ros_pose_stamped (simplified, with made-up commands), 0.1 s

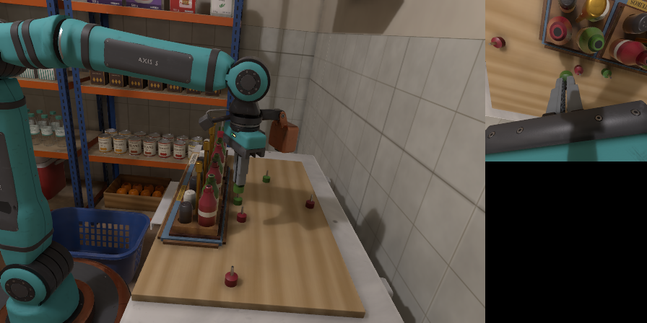R 603 -26 159, 0 0 -100, -50 87 0, 5. Camera 603 -657 472, 0 92 -39, 99 4 9
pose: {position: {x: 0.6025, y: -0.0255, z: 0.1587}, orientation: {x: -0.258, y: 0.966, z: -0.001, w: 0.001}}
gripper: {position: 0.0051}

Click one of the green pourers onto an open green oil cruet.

pose: {position: {x: 0.5522, y: -0.0077, z: 0.1946}, orientation: {x: -0.257, y: 0.966, z: 0.000, w: -0.001}}
gripper: {position: 0.0005}
